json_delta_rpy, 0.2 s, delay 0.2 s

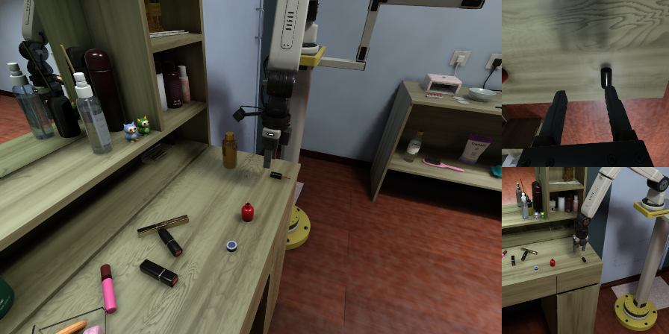R 577 40 75, 6 -4 -100, -100 -1 -6, 42. Camera 1127 173 425, -79 -26 -56, -34 94 3

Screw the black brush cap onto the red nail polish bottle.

{"arm": {"position": {"x": -8.3, "y": 0.8, "z": -8.8}, "rotation": {"roll": 3.6, "pitch": 0.2, "yaw": -6.4}}}
